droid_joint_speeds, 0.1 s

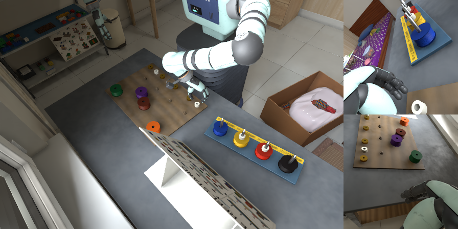R joints 40 94 -25 105 144 -93 12, 423 -367 901, -45 -3 -89, 64 69 -34, 81, tips 13 -10 103, 18 89 104, 3 90 105. L joints 100 55 -102 115 -123 119 -21, 402 220 793, 0 0 -100, 51 -86 0, 32, tips 12 -17 104, 20 -62 105, 5 -62 105. Torso joints 161. Base. Camera 873 618 1500, -38 -47 -80, -72 70 -7

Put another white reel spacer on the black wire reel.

[0.00, 0.00, 0.00, 0.00, 0.00, 0.00, 0.00, 0.00, 0.000, 0.000, 0.000, 0.000, 0.000, 0.000, 0.000, 0.000, 0.000, -0.17, -0.10, -0.04, -0.11, -0.09, -0.12, 0.08, 0.60, 0.000, 0.000, 0.000, 0.000, 0.000, 0.000, 0.000, 0.000, 0.000, 0.000, 0.000, 0.000, 0.00]
